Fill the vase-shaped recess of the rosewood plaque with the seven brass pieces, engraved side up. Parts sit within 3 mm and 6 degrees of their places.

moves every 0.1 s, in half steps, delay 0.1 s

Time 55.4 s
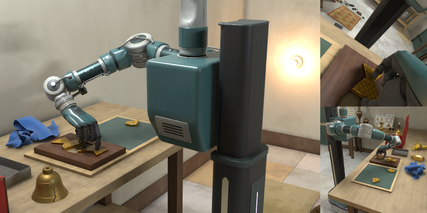C517 R444630572514599492579484441027t515518625i515576626m507544572r490540564l478539556e486557613

R517460536502514502500t500494500i500506500r500500502e534468528
R527464565503522504500l500500502
R535474586503528504500
R539482598504528503500
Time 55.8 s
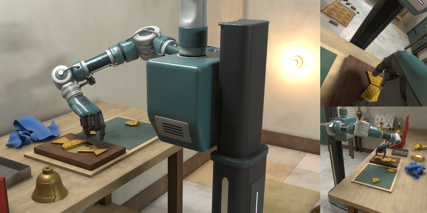C517 R447623582511599491572486432034t515513625i515581626m507544574r490540566l478539558e493552618

R539486600504530503500l501500501
R539490598504530503500
R541496597504530503500
R541498597506530503500e566494528
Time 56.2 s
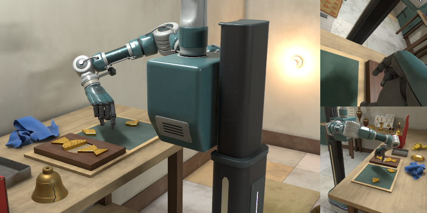C517 R455620603506599492557490418036t515512624i515582626m507544574r490540566l479539559e509550629

R539500600506530503500
R539502598506530503500
R539508598506530501500
R539510598506530501500
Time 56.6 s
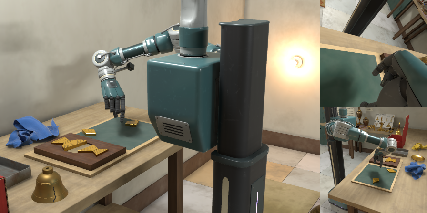C517 R463621624502600495538494408036t515512624i515582626m507544574r490540566l479539559e523549634

R539516596506528501500
R538524592506528503500
R532532574506524501500
R521538554506520501500
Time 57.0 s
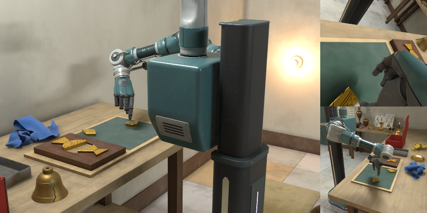C517 R471625645500600498518498402036t515512624i515582626m507544574r490540566l479539559e532553637

R512530529504512499500
R505514509
hold
hold
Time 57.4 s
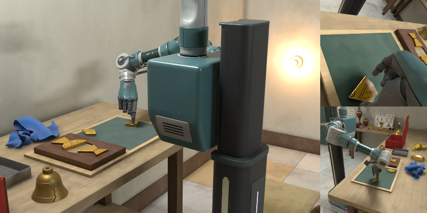C517 R473630650501600500511500401036t515512624i515582626m507544574r490540566l479539559e533556637

hold
hold
R498510498
R497520496e488506498
R497522496
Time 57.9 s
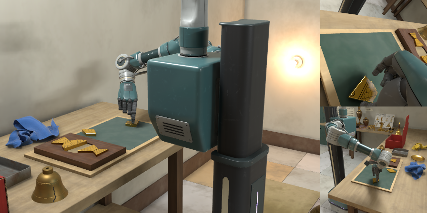C517 R473632650501600500511500401036t515512624i515582626m507544574r490540566l479539559e533556637

R500514498t500503500i500497500
R502512498
R500508498t501508499i501493499m500500498r500500498l500500499
Rt501500500i500499500m500500501r499500500l500500501
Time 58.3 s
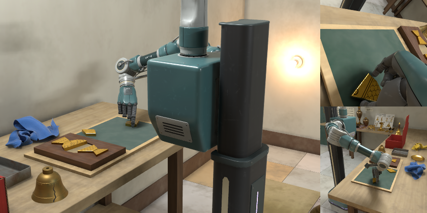C517 R473635650501600500511500401032t515514624i515579626m507544574r490540566l479539559e531557637

Rt500504500i500495500m499500500l500499500
Rt500499500i500502500m500500501r500500501l500500501
Rt500504500i500495500
Rt500504500i500495500
Ri500495500
Rt500502500i500498500
Rt500507499i501494499m500500499r500500498l500500498
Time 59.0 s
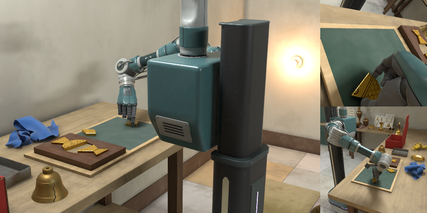C517 R472635650500600500511500401026t515518625i515574626m507544574r490540566l479539560e531558637

Rt500511498i501489498m500500497r500500497
Rt501512498l501500497
Rt501513498i501487498m500500497r500500497
Rm500500497r500500497l501501497
Rm500500497r500500497
Rm500500497r500500497l500500498
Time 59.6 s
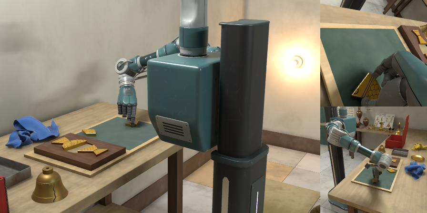C517 R472635650500600500511500401024t515519624i515573626m507544569r490540561l479540555e531558637

R499488496500496500500m500500497r500500497l500500498
R497470492500486500500
R489456475500468500500m500500497r500501498l500501498
R478450453500446500500
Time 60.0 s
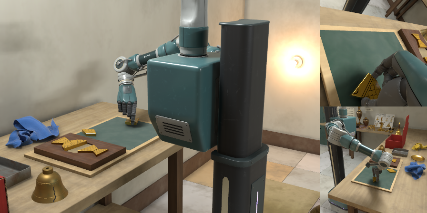C517 R472632650500600500518500402024t515519624i515573626m507544566r490540558l479540553e530557637

R467458434500428500500
R462468424500420500500m500501498r499501499l500501499
R459478421500418500500
R459484421500418500500e432476471
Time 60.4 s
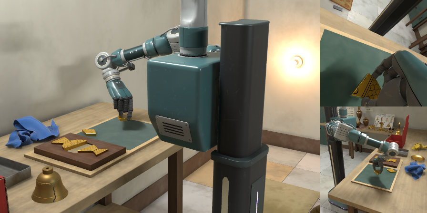C517 R465625637500600500563500423025t515519624i515573626m507544563r490541557l478541552e521552634

R461488420500418500500r500501499
R461490418500418498500
R461492418500418500500
R459494421500418500500
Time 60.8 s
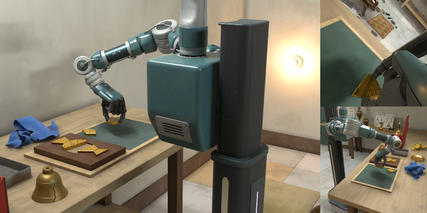C517 R457623620501600500596499471025t515519624i515573626m507545562r490542556l478542551e508547628

R459496421500418500500
R459498419500418500500
R461502418500418500500e445484453
R461504418500418500500
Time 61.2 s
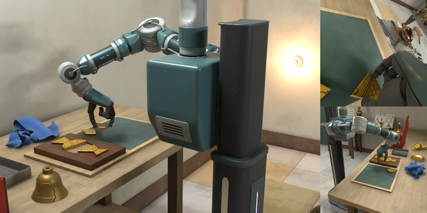C517 R449622604501600500595499530025t515519624i515573626m507545562r490542556l478542551e496545620

R461504420500420500500
R462506422500422502500
R465514434500430502500
R475520449500446500500
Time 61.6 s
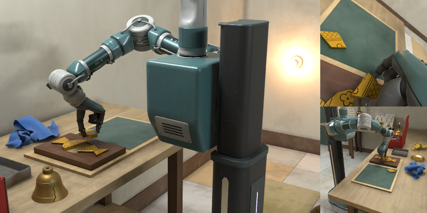C517 R441624588500600500564500577025t515519624i515573626m507545562r490542556l478542551e487542610

R486518470500466500500
R494508485500484500500
R499500496
hold
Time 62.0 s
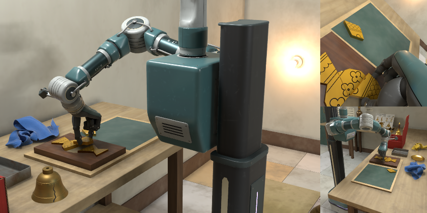C517 R438627583501600500546499589025t515519624i515573626m507545562r490542556l478542551e483543606

hold
hold
R501500496500500502500
R503504496503498504500
R503508496
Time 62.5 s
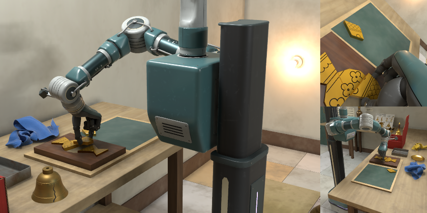C517 R438627583500600500546500589025t515519624i515573626m507545562r490542556l478542551e483543606

R502510498
R500508498
R500506498
R500504498
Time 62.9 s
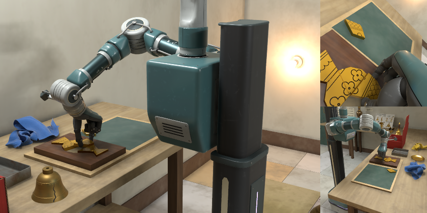C517 R438629583499600501545499589025t515519624i515573626m507545562r490542556l478542551e483544606

hold
R502500498
R504500497t500509498i501491498
Rt500503500i500497500
